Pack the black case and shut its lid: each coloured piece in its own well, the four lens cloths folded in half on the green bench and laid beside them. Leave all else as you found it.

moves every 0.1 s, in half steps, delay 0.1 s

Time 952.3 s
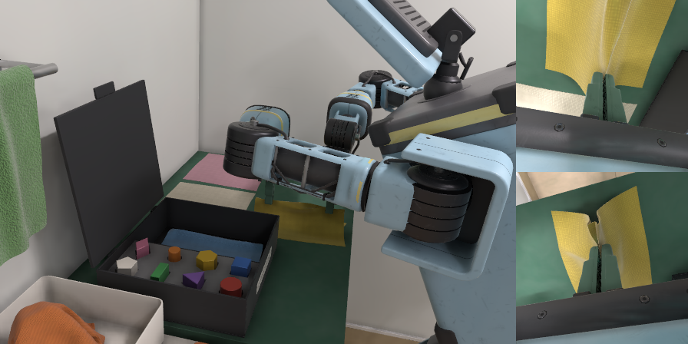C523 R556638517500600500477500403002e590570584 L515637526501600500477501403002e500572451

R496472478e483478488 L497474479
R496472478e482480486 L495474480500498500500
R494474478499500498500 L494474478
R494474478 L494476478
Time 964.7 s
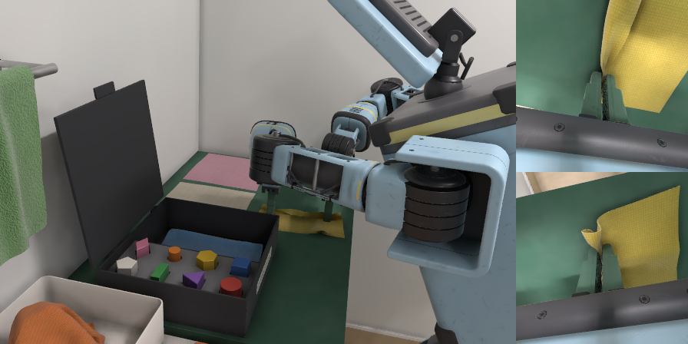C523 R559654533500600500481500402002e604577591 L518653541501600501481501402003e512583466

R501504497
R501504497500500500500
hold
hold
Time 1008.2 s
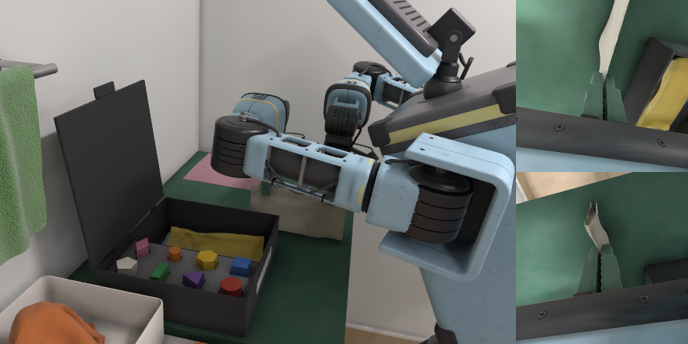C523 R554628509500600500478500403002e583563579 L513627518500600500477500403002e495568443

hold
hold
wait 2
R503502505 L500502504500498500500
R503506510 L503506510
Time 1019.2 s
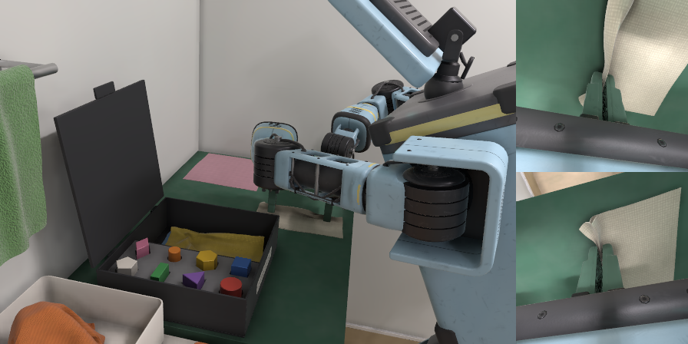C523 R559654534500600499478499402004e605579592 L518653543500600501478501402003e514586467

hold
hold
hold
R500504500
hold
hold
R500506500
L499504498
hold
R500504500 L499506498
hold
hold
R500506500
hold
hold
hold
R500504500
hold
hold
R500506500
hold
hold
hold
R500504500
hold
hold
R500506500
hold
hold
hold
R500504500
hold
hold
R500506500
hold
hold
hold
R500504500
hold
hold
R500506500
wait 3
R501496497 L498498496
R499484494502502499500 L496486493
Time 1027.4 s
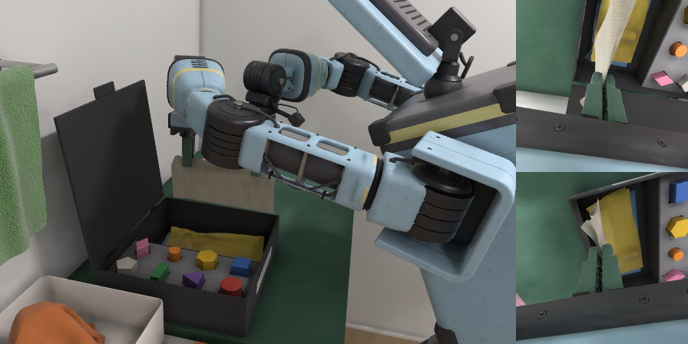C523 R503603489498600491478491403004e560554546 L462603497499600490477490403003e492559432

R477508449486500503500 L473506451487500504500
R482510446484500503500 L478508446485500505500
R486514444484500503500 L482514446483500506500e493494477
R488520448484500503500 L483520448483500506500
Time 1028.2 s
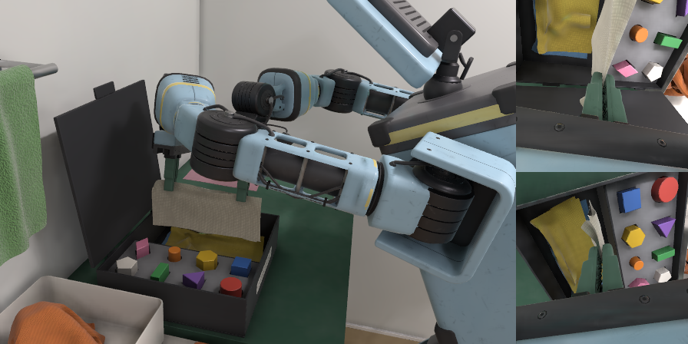C523 R497613470494596474478474406004e555564538 L456612479494596473478473406003e488562422

R501550493 L497550495
R500546496 L498546496
R501536497 L499536498
R501526497 L498526501
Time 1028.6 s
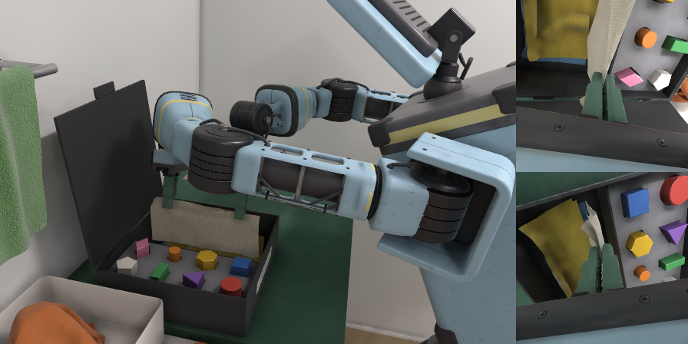C523 R497622469494596474478473406004e554569537 L456621478494596473478472406003e488567421

R502516499 L498514501
hold
hold
hold
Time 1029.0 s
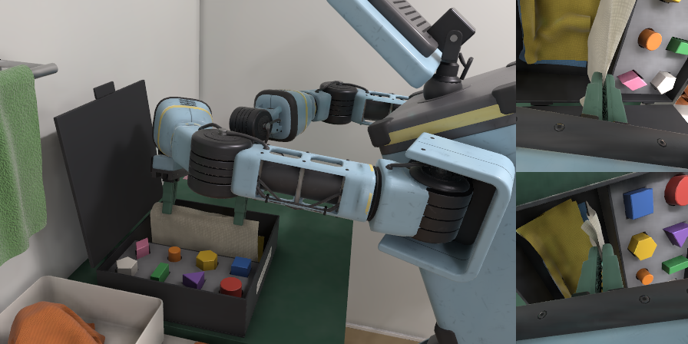C523 R497624469494596474478473406004e554570537 L456623478494596473478473406003e488568421

hold
hold
hold
R504508498 L500506500
R503514496498498501500 L499512498
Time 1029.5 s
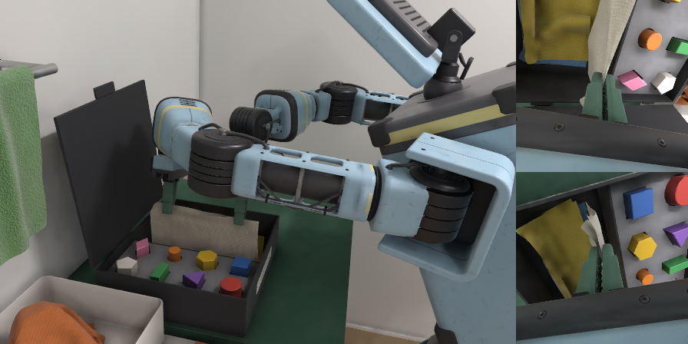C523 R497624469494596474478473406004e554570537 L456623477494596473478473406003e488568421

R502520495496498502500 L499520498498500501500
R500524496 L500526500
R503528501499500498500 L501528506503500501500
R504530509504500498500 L503530512507500501500
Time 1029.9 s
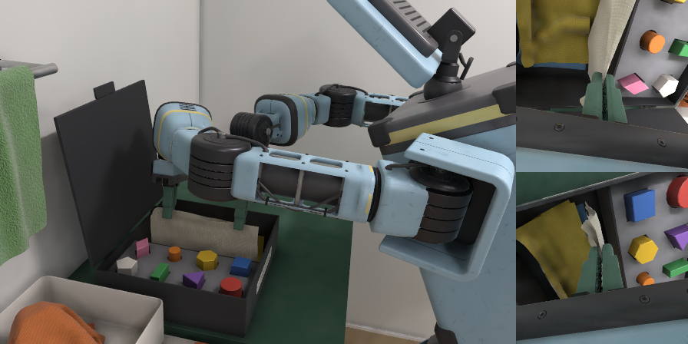C523 R497628468493596472479472407004e554573538 L456627477494596472479472406003e487570421

R505528515508500498500 L504528518509500500500e500510500
R507528519508498498500 L505526520508500498500e501508506
R506526522508498498500 L504524522508500498500
R506526522510500497500 L504524522508502498500
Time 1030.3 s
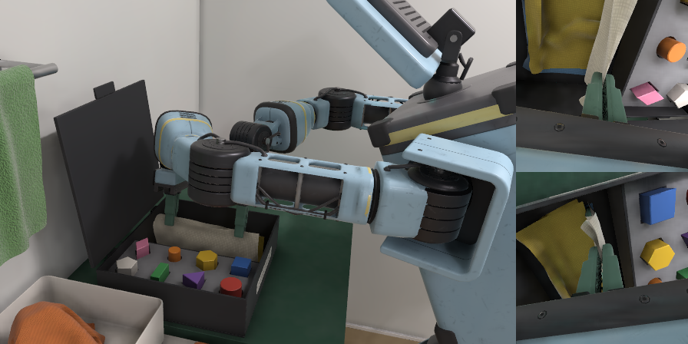C523 R498633471494597477479476405004e554575538 L457632480495597478479477405003e488573422

R506526522512500497500 L504524522510502497500
R506524522510500497500 L505522520511500499500
R506524522510500497500e500496500 L505522520511500499500
R506522522509500496500 L505522520510500497500
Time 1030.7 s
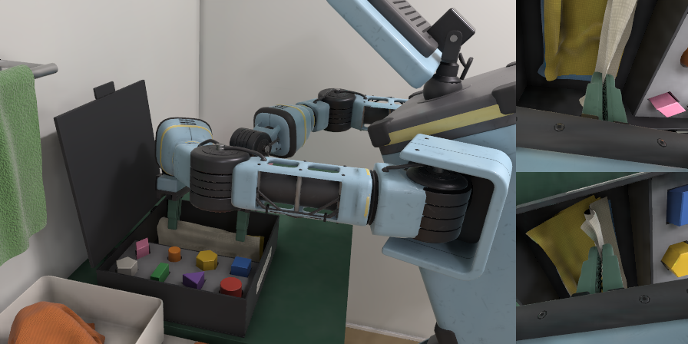C523 R499639476496599484479484404004e554575538 L458637485496599485478484404003e488576422

R506522522510500497500 L504522522510500497500
R506522522510500497500 L504524522510500497500
R507520523510500497500 L504522522510500497500
R507520523508500498500 L505518524509500500500
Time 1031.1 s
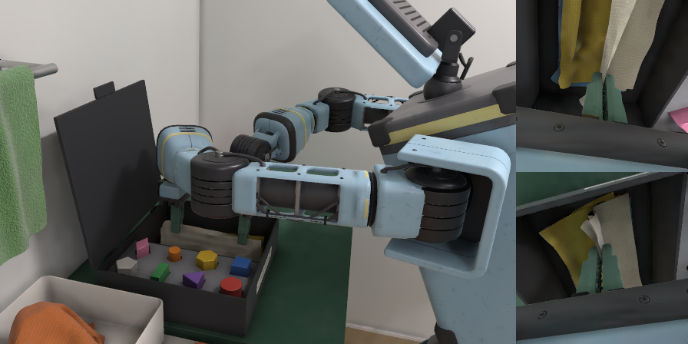C523 R500643481498600492478491403004e554575538 L459642490498600492478492403003e488579423

R507520523508500498500 L507518523508500498500
R507518523507500496500 L505518524508500498500
R504516522505500497500 L504516522506500499500
R505514520504500498500 L505514520504500500500
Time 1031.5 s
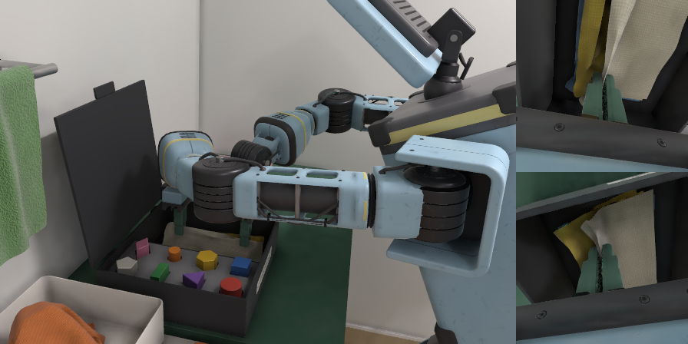C523 R501647486500600497478497402004e555576540 L460646495499600498478498403003e489582426

R505510515504500498500 L504510513504500500500
R503508512504500500500 L503508510
L501504506
hold
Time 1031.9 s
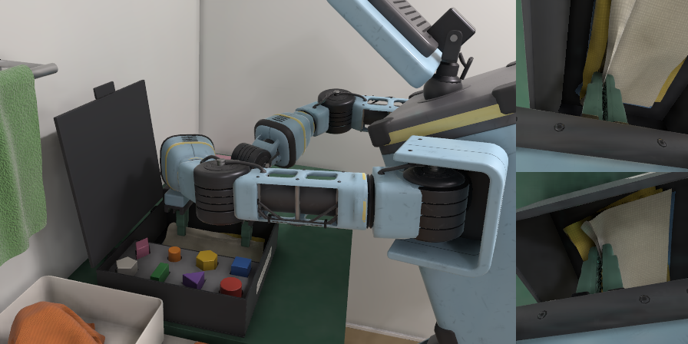C523 R502649489500600500478500402004e555576541 L461648498500600500478500403003e489583427

hold
hold
R502498504500500500512 L499498503502500499513
R502494508499502498516 L501496506501500497518
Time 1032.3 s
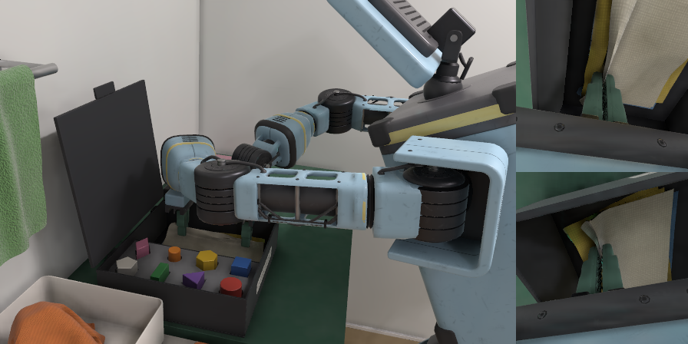C523 R502649489500600500478500402012e555576541 L461648498500600501478501403011e489583427

R503492510 L502494508
R503492510500500500500 L503492510
R501488506 L501486506
R500484504 L502484504
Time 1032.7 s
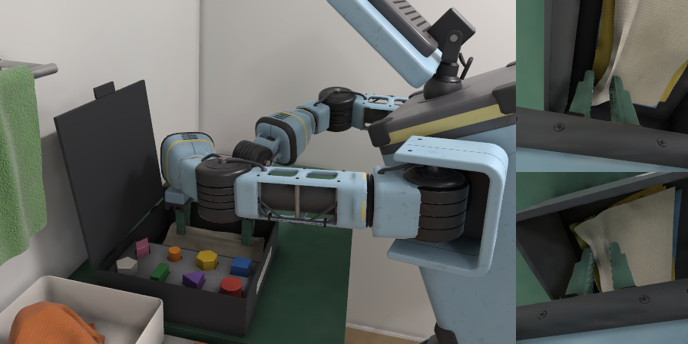C523 R502647491500600500478500403020e556575543 L461646500501600501478501403021e490583429

R501480502 L501480502
R501478502 L501478502e498482501
R501474502 L501474502
R500468500 L500468500
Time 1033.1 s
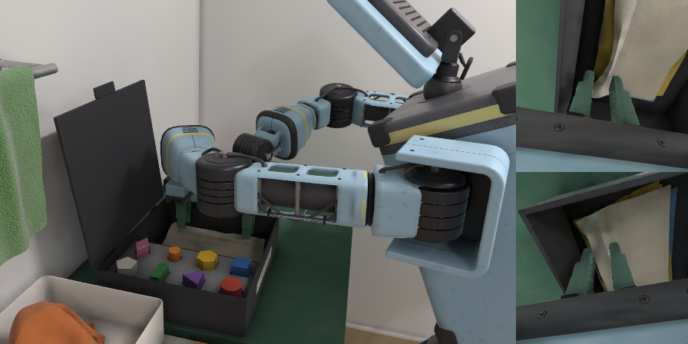C523 R502642491500600500478500403020e556573544 L461641500501600501478501403021e489579429

R500460500 L500460500
R500454500 L498454501
R500452500 L498450501
R500452500 L500452500
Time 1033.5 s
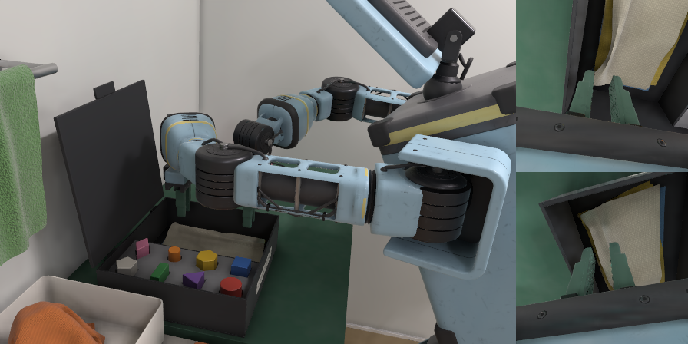C523 R502633491500600500478500403020e557568544 L461632500501600501478501403021e489575428

R500458500 L500458500
R500464500 L500466500
R500480500 L500480500
hold
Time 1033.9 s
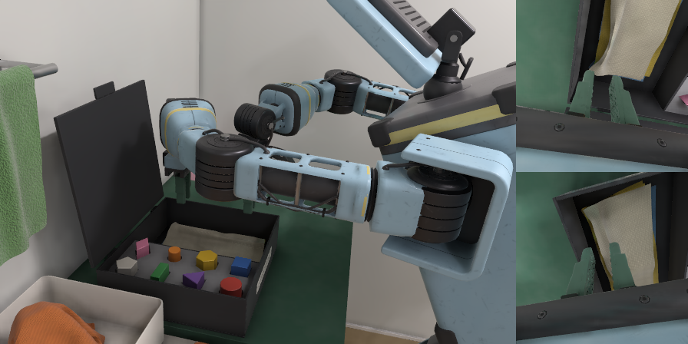C523 R502626491500600500478500403020e557564544 L461624500501600501477501403021e489572428

hold
R500500500
R501500502500500500480
R503500514
R504500527500502500500
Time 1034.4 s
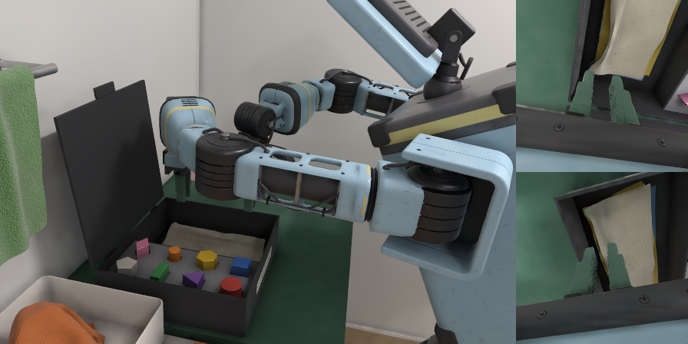C523 R503626492500600500478500403001e557564545 L461624500501600501477501403021e489572428

R508498543500504500500
R510498557500504500500
R510498566500504500500
R509500569500504500500e527494545
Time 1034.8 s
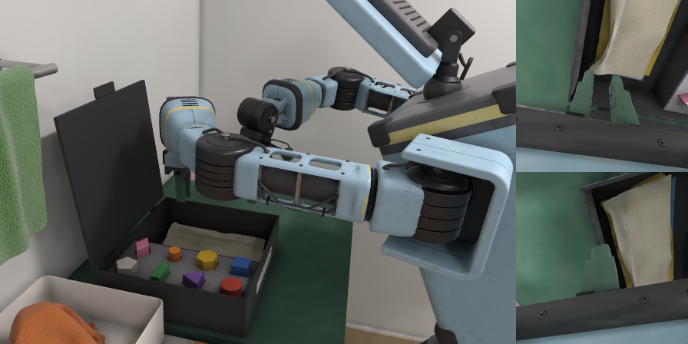C523 R504625503500600500475500403000e562564554 L461624500501600501477501403021e489572428

R508504567500506500500e527494542
R507506568500506500500
R503510570500506500500
R500512569500506500500
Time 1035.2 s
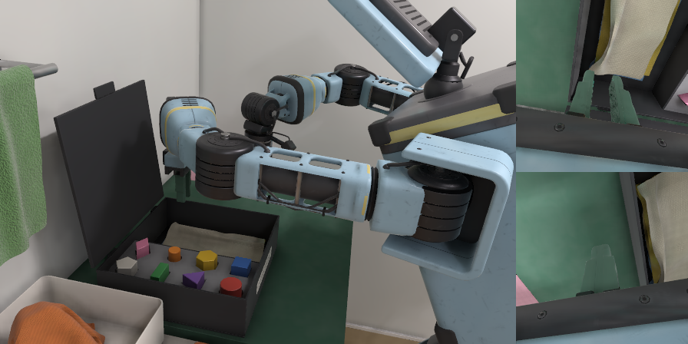C523 R506627518500600500471500404000e567563563 L461624500501600501477501403021e489572428

R499514570502506499500
R498516568502506499500
R500516567500506500500
R500516567500506500500
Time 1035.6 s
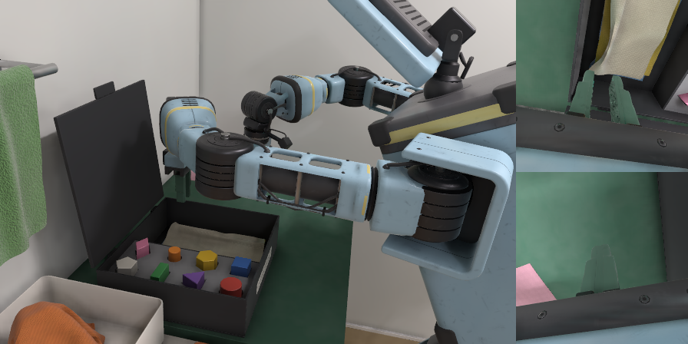C523 R505630532500600500467500406000e572566569 L461624500501600501477501403021e489572428

R498516568500506500500
R498516568500506500500
R498516568500506500500
R499514565500506500500
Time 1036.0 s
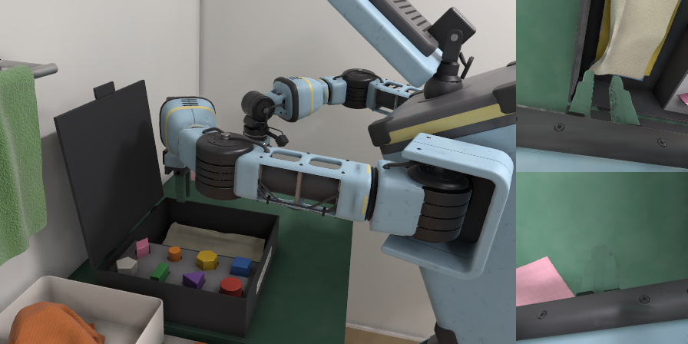C523 R505633547500600500463500407000e576568573 L461624500501600501477501403021e489572428

R499514565500506500500
R498518568501506502500
R497522566501506502500
R496526564502504499500
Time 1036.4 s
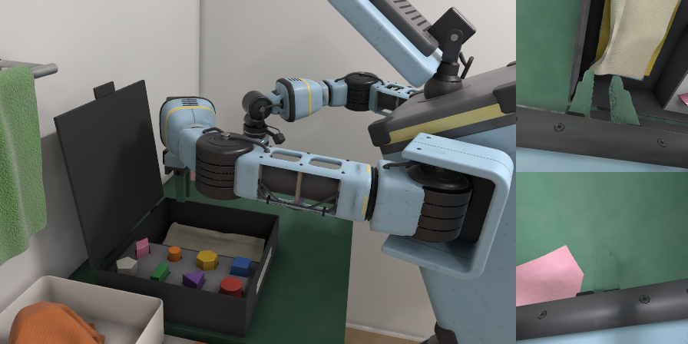C523 R504637561500600500458499409000e579571576 L461624500501600501477501403021e489572428

R497528562502504499500
R496534560500504500500
R495538558500506500500
R496538555
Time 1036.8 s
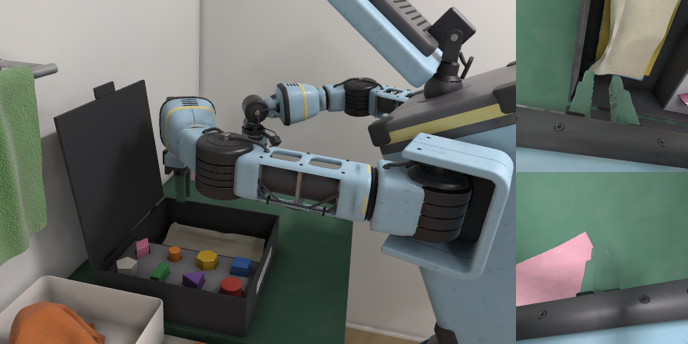C523 R503644574500600500455500411000e578576576 L461624500501600501477501403021e489572428

R497538548501504502500
R497534539501504502500
R497530526
R498524510
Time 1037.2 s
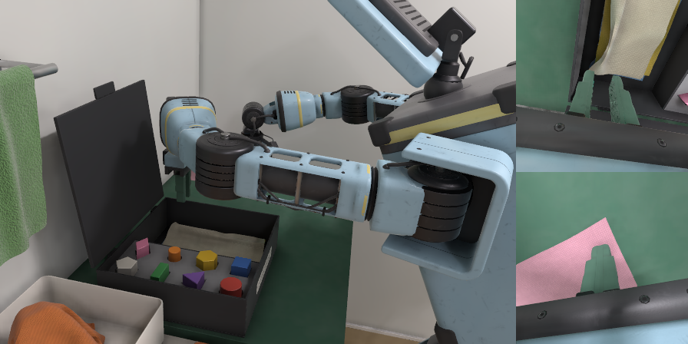C523 R502651583500600500453500412000e577581574 L461624500501600501477501403021e489572428

R499516503
hold
hold
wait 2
R500502500
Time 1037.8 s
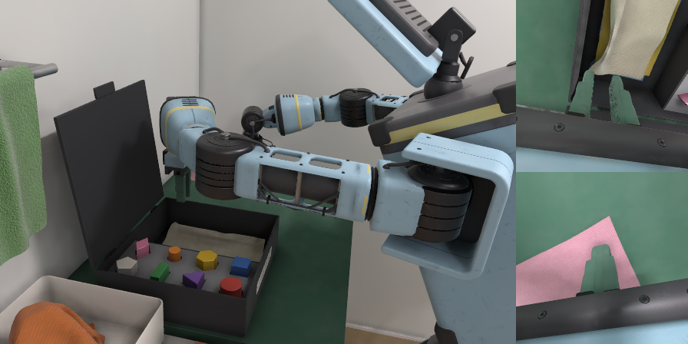C523 R502654583500600500453500412000e577582573 L461624500501600501477501403021e489572428

R500504500
R500506500
R500506500
R500506500
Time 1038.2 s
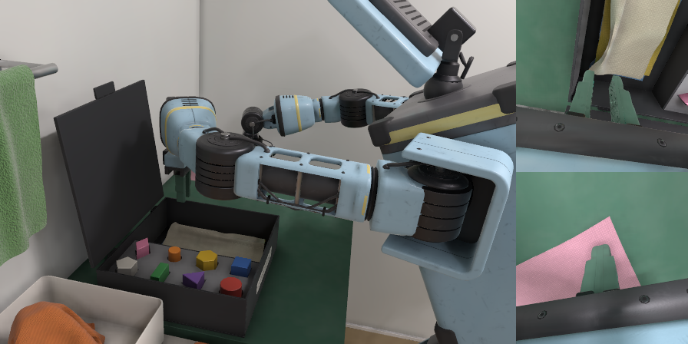C523 R502655583500600500453500412000e576582573 L461624500501600501477501403021e489572428

R499506498
hold
R502506499
hold
hold
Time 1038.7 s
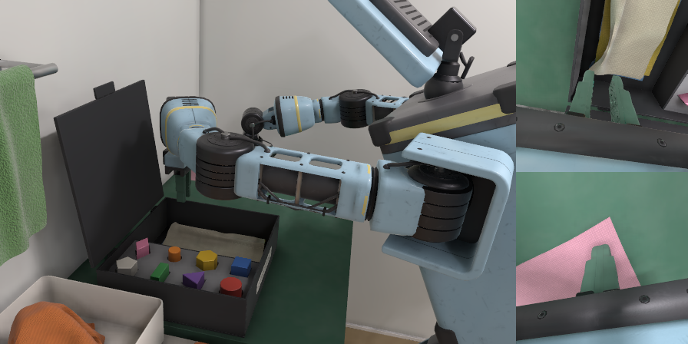C523 R502655583500600500453500412000e576583573 L461624500501600501477501403021e489572428

R501506497
R503506492
R508506485
R514506475
R520506468
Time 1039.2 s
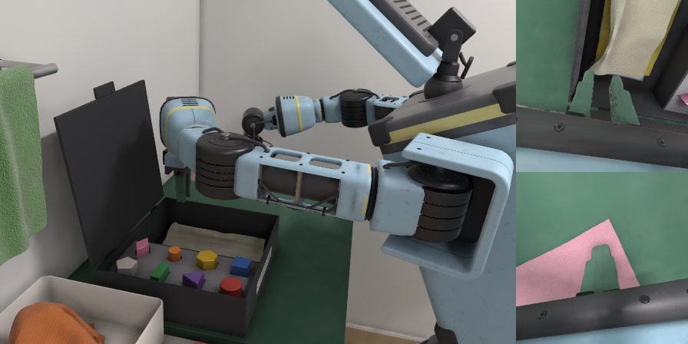C523 R503655582499600500453500412000e578582575 L461624500501600501477501403021e489572428

R522506463
R524506462
R524506462
R524504462
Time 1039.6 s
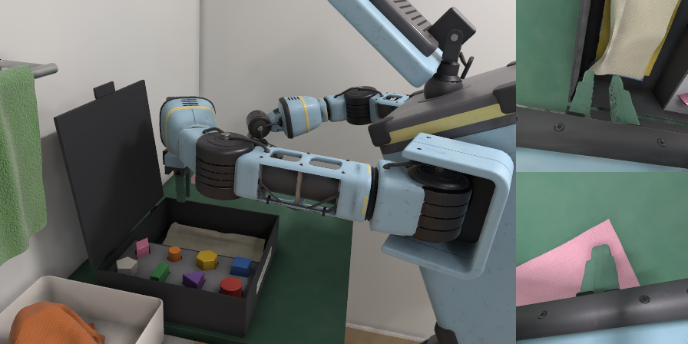C523 R507655574499600501453500412000e582581579 L461624500501600501477501403021e489572428

R524504462499498498500
R524506462
R524506462
R524506462
